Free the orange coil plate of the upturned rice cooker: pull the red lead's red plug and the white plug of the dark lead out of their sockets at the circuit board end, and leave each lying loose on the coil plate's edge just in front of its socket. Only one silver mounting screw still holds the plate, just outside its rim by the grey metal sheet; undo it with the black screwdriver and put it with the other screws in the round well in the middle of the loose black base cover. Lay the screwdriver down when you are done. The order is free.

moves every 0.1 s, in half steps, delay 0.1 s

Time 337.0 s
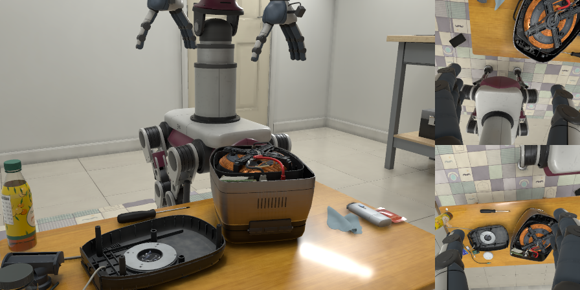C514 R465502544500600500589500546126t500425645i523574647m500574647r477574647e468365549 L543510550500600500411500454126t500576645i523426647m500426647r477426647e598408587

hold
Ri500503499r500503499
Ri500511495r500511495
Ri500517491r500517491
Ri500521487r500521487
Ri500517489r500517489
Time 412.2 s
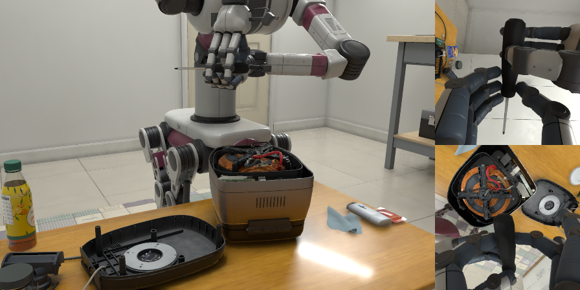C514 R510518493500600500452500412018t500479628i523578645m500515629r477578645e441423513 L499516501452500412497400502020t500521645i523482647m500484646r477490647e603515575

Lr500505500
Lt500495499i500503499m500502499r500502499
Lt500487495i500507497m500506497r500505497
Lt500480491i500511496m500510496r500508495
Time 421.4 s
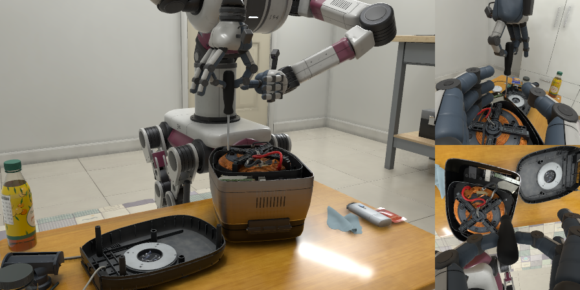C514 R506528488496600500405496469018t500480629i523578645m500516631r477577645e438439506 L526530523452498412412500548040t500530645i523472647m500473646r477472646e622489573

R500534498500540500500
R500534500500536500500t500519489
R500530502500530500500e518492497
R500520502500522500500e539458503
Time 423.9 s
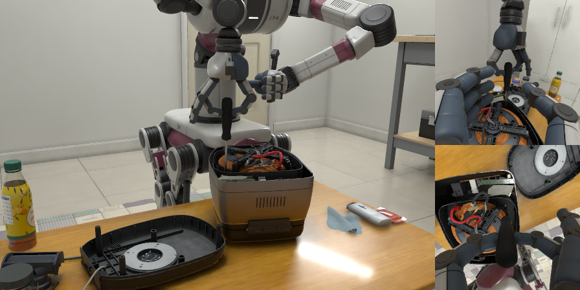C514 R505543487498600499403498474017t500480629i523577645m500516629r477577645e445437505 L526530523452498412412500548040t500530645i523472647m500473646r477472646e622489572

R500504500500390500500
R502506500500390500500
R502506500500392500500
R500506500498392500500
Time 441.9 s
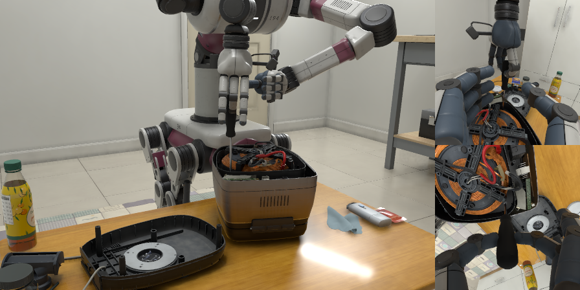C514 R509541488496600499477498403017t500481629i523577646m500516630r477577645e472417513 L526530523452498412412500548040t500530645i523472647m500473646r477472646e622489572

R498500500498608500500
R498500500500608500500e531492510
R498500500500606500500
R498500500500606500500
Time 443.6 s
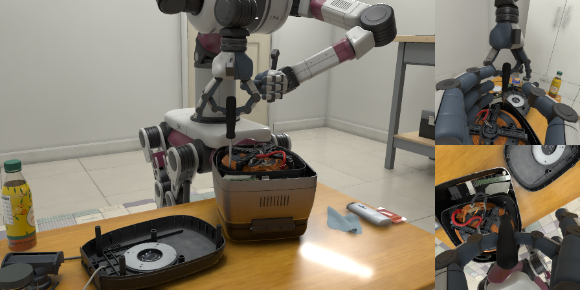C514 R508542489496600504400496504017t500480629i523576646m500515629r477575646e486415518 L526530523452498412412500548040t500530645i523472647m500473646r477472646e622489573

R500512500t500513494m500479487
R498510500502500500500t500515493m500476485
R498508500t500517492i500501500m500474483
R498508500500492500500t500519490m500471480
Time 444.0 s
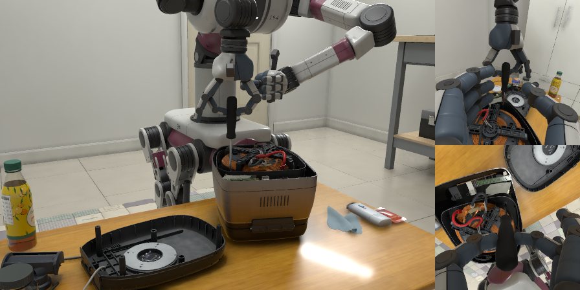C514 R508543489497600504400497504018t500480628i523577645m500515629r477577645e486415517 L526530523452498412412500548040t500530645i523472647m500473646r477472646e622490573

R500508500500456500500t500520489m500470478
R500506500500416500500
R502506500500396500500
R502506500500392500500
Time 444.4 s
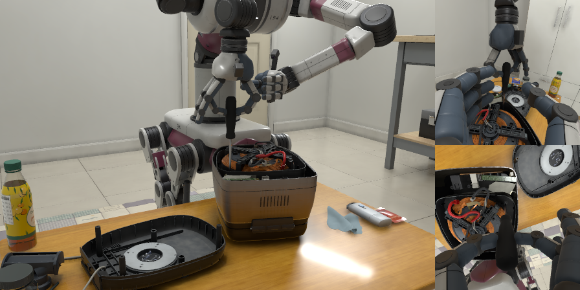C514 R508543489496600502406497465017t500480628i523578645m500515629r477577645e483415516 L526530523452498412412500548040t500530645i523472647m500473646r477472646e622489572

R502508500500390500500
R500508500500388500500
R502506502500388500500
R502508500498390500500
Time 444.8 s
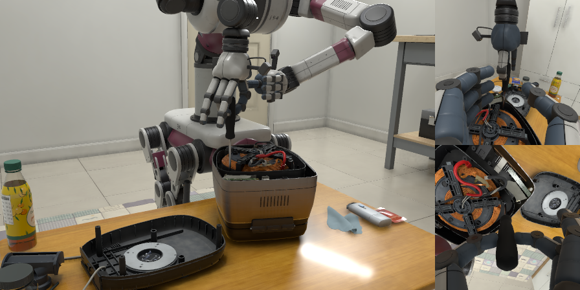C514 R508543489496600499459497409017t500480628i523578645m500515629r477577645e477417514 L526530523452498412412500548040t500530645i523472647m500473646r477472646e622489572

R502508500498390500500
R500508502500390500500
R500508502500390500500
R500508502498388500500
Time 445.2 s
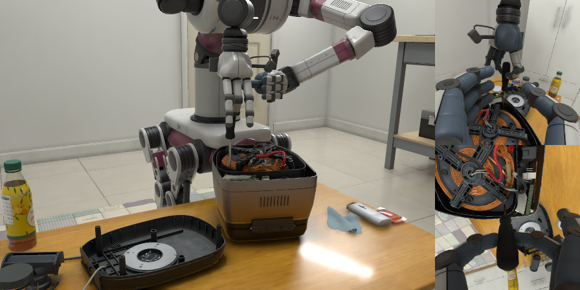C514 R509543489498600496535496407017t500480628i523578645m500516629r477577645e469419512 L526530523452498412412500548040t500530645i523472647m500473646r477472646e622489572

R500508502498388500500
R500508502500390500500
R498508502500390500500
R498508500500388500500
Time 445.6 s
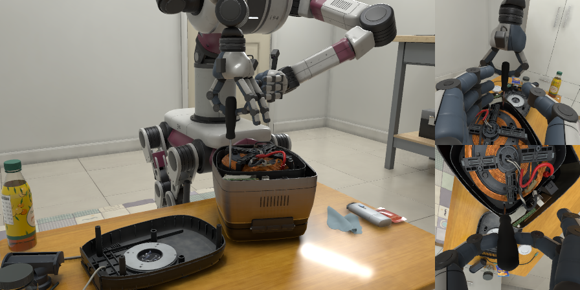C514 R509542489502600495591496460017t500480628i523578645m500516629r477577645e460423509 L526530523452498412412500548040t500530645i523472647m500473646r477472646e622489572

R498508500500388500500
R498508500498390500500
R498508502498390500500
R498508502500390500500
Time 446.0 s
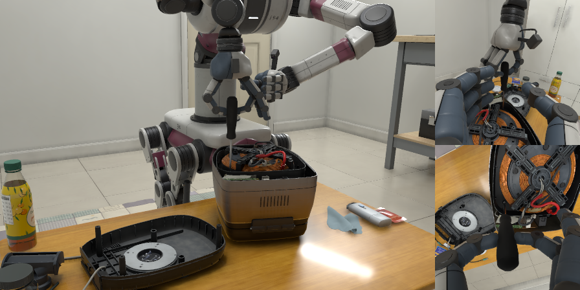C514 R509542490505600497593496537017t500480628i523578645m500516629r477577645e452428508 L526530523452498412412500548040t500530645i523472647m500473646r477472646e622489572

R498508500500390500500
R496508501500388500500
R498510498500388500500
R498508498500390500500
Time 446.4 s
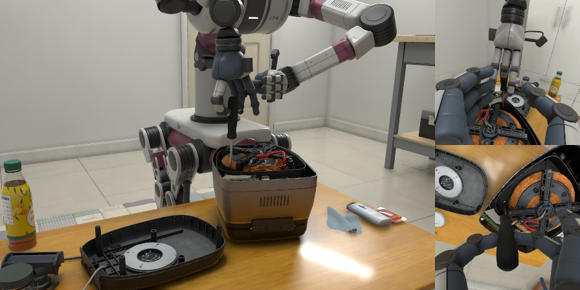C514 R508542490505600502539496592017t500480628i523578645m500516629r477577645e447433506 L526530523452498412412500548040t500530645i523472647m500473646r477472646e622489572

R498508498500390500500
R498508498500390500500
R498508498500390500500
R498508498500388500500
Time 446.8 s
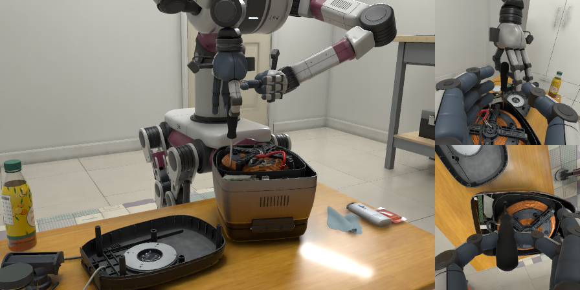C514 R508542489503600505462497593017t500480628i523578645m500516629r477577645e445437505 L526530523452498412412500548040t500530645i523472647m500473646r477472646e622489572

R498510498500388500500
R500510498500396500500
R498508500500434500500
R500508500500474500500
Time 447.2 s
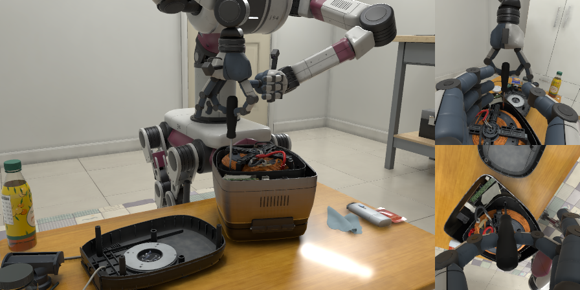C514 R508542489499600506413497549017t500480628i523578645m500516629r477577645e445439504 L526530523452498412412500548040t500530645i523472647m500473646r477472646e622489572

hold
hold
R498510500500498500500
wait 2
R500494500
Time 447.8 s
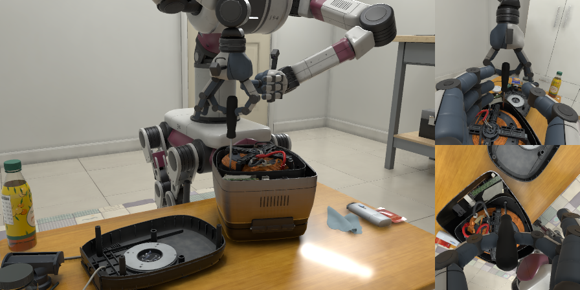C514 R508542489499600505408497539017t500480628i523578645m500516629r477577645e446439504 L526530523452498412412500548040t500530645i523472647m500473646r477472646e622489572

R498488500500506500500e484510501
R500488500500542500500e480512502
R500494502500582500500t500516491i500499500m500473481r500499500e490504502
R502498502500602500500t500513494i500497501m500478486r500497501
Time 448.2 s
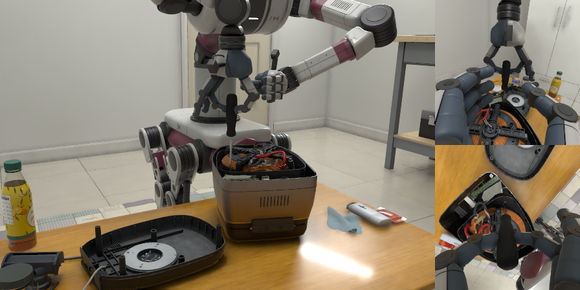C514 R508540489500600505418497557017t500480629i523578645m500515630r477577645e443440505 L526530522452498412412500548040t500530645i523472647m500473646r477472646e622489572

R500502502500606500500t500514493i500498500m500477485r500499501
R502500500500608500500t500516491i500501500m500474482
R502498502500608500500t500518490m500472479r500501500e507484505
R502500502500608500500t500520488m500470476r500501499
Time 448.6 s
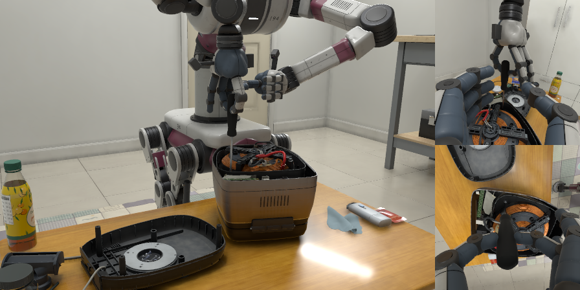C514 R508540490503600504482497598017t500480629i523576646m500515630r477576646e444436506 L526530523452498412412500548040t500530645i523472647m500473646r477472646e622489572

R500502502502608500500
R502502502502608500500
R502500500500608500500e517478505
R502498498500608500500
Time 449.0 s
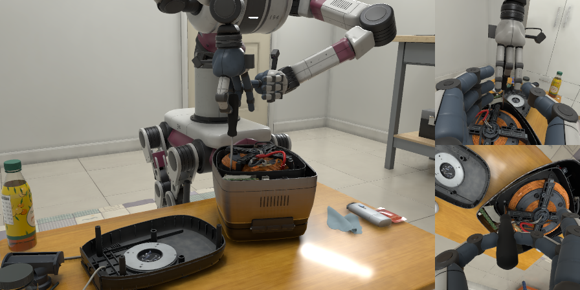C514 R508541490505600501549496587017t500480629i523577646m500515630r477577645e446432507 L526530523452498412412500548040t500530645i523472647m500473646r477472646e622489573

R502500500500608500500
R502500500500608500500
R500500500500608500500e536474507
R500500498500608500500
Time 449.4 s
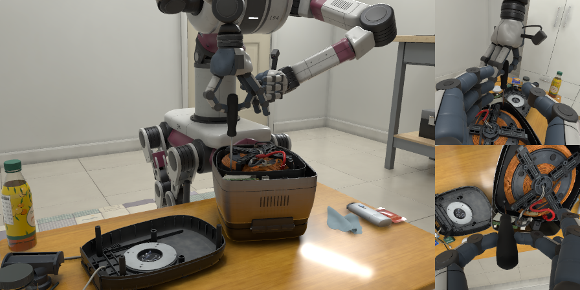C514 R509540489504600496599497517017t500480629i523577646m500515630r477577645e454425509 L526530523452498412412500548040t500530645i523472647m500473646r477472646e622489572

R500502498500608500500
R502498498500608500500
R500500498500608500500e545480510
R500500498500606500500
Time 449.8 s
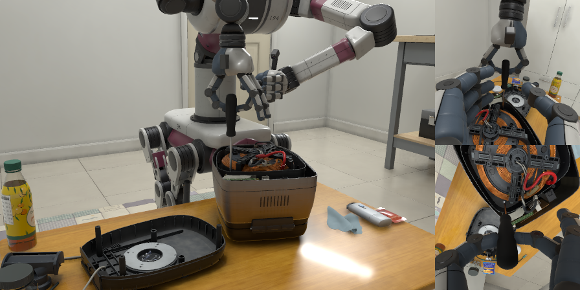C514 R509540489500600495581497442017t500480629i523577646m500515630r477577645e464419511 L526530523452498412412500548040t500530645i523472647m500473646r477472646e622489572

R500500498500606498500
R500500498500608500500
R498500500500608500500
R498500500500606500500e541490512
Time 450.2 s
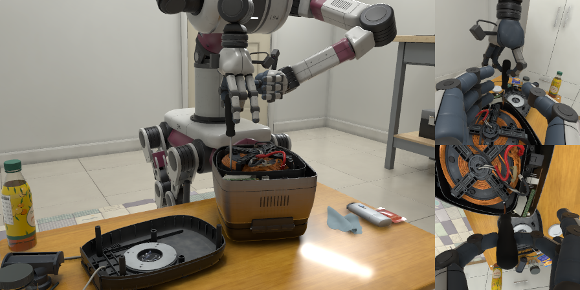C514 R508540488496600496516497401017t500480629i523577646m500515630r477577645e475415515 L526530523452498412412500548040t500530645i523472647m500473646r477472646e622489572

R498498500500606500500
R498500500500608500500
R500500500500608500500
R498500500500606500500e531496510
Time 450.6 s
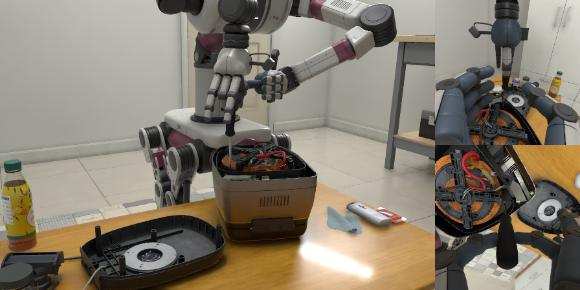C514 R508540489494600500441496420017t500480629i523577646m500515630r477577645e483414517 L526530523452498412412500548040t500530645i523472647m500473646r477472646e622489572

R496500501500606500500
R498500502500606500500
R500500502500600500500e524498510
R500500500500562500500
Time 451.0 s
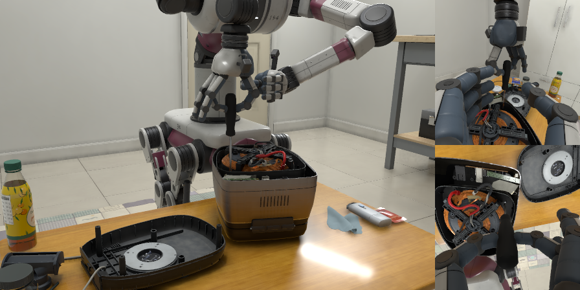C514 R508540489496600504401496485017t500480629i523577646m500515630r477577645e488413520 L526530523452498412412500548040t500530645i523472647m500473646r477472646e622489572

R500500500500522500500
R500498500
Rt500517490i500499500m500473481r500499501
R500500500500500500500t500513493i500497501m500478486r500496502
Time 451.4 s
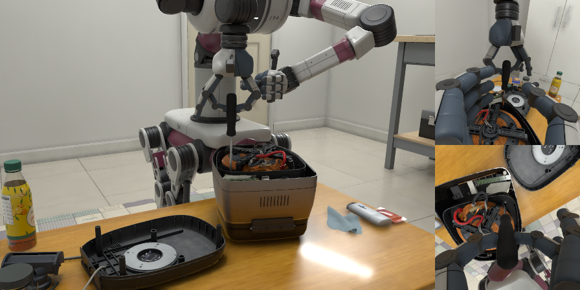C514 R508540489497600504400496504017t500480629i523577646m500515630r477577645e489413520 L526530523452498412412500548040t500530645i523472647m500473646r477472646e622489572

Rt500509495i500497501m500483490r500495502
Rt500509496m500484491r500498501
R500502500i500501500r500501499
R500504500
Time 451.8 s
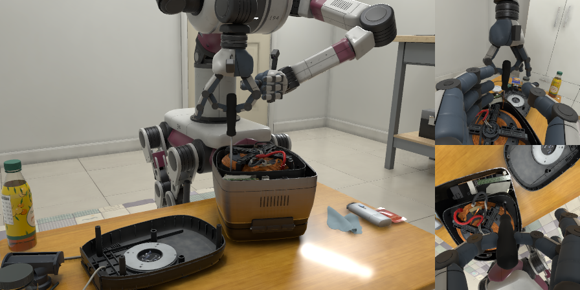C514 R508540489497600504400496504017t500480629i523575646m500515630r477574647e489413520 L526530523452498412412500548040t500530645i523472647m500473646r477472646e622489572

R500508500i500502499r500503499
R498512500
R498514500
R500514500t500510495i500501499m500483490
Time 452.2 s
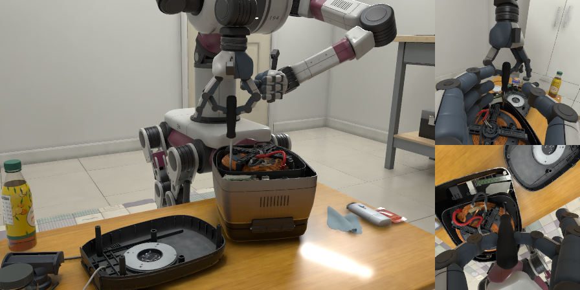C514 R508542489497600504400497504017t500480629i523576646m500515630r477577646e489414519 L526530523452498412412500548040t500530645i523472647m500473646r477472646e622489572

R500514502t500512494m500480488
R498512502502500502500t500514493m500477486r500501500
R498510502t500516493m500475484
R498508500t500518491m500472481
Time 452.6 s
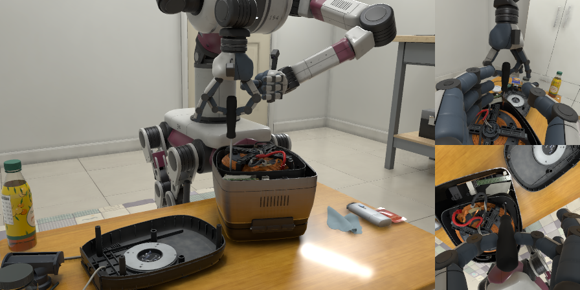C514 R508542489496600504400496504018t500480628i523577645m500516629r477578645e490415519 L526530523452498412412500548040t500530645i523472647m500473646r477472646e622490573

R500508500500476500500t500520489m500470478
R500506500500434500500r500500499
R500506500500404502500
R500508500500392502500
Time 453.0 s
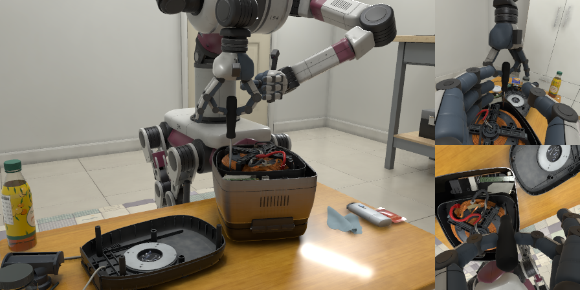C514 R508542489495600503404496474017t500480628i523577645m500516629r477578645e488415518 L526530523452498412412500548040t500530645i523472647m500473646r477472646e622490572

R500508500500390500500
R500506500500390500500
R500506500500390502500
R500508502500390502500
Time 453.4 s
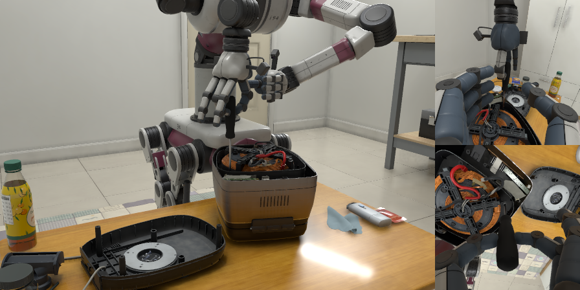C514 R508542488494600499450496413017t500480628i523577645m500516629r477578644e483415517 L526530523452498412412500548040t500530645i523472647m500473646r477472646e622489572

R500508502500390500500
R500508500500390500500
R500508500500388502500
R500508502500388502500
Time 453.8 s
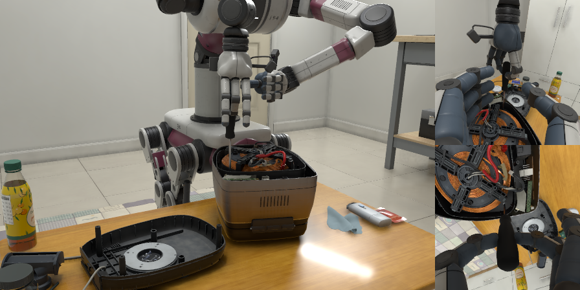C514 R508542489497600495526496404017t500480628i523577645m500516629r477578644e475416514 L526530523452498412412500548040t500530645i523472647m500473646r477472646e622489572

R500508502500390500500
R498508502500390500500
R498508502500390500500
R498508502500390500500
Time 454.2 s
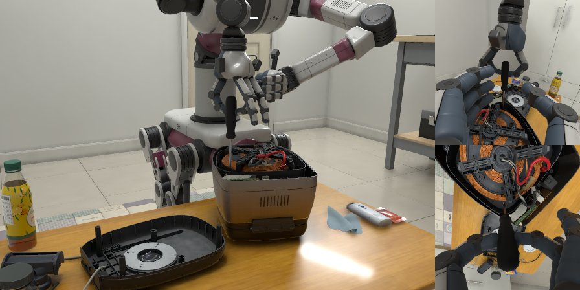C514 R509542489501600494587496451017t500480628i523577645m500516629r477578644e465420511 L526530523452498412412500548040t500530645i523472647m500473646r477472646e622489572

R498508500500390500500
R498508500500388500500
R498508500500388500500
R498508500500390500500
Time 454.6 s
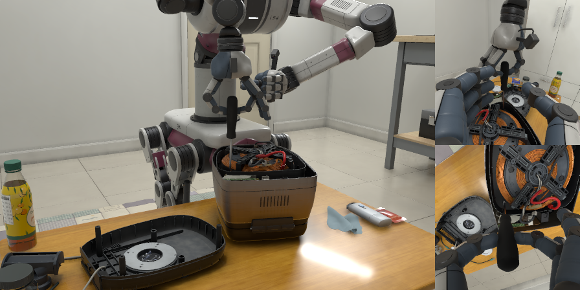C514 R509542489505600497596496528017t500480628i523577645m500516629r477578644e455426508 L526530523452498412412500548040t500530645i523472647m500473646r477472646e622489572

R496510501500390500500
R496508501500390500500
R496508501500390500500
R498510500500390500500
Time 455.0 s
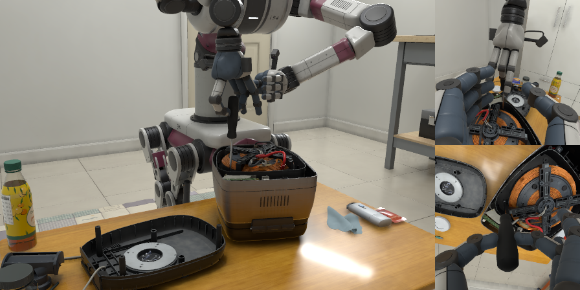C514 R508542490506600501548496587017t500480628i523577645m500516629r477578644e448431507 L526530523452498412412500548040t500530645i523472647m500473646r477472646e622489572

R498510500500388502500
R496508499500388502500
R496510499500390500500
R498510498500390500500
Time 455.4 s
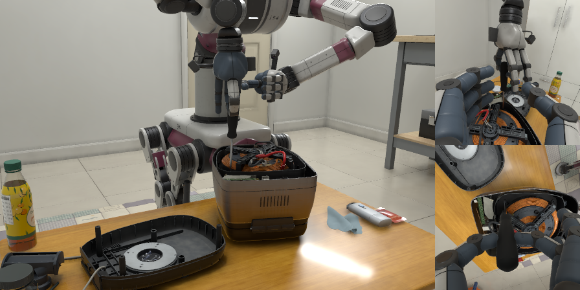C514 R508542490503600505471496596017t500480628i523577645m500516629r477578644e446436505 L526530523452498412412500548040t500530645i523472647m500473646r477472646e622489572

R498508500500390502500
R498510498500390502500
R498510498502412500500
R498510500502454500500
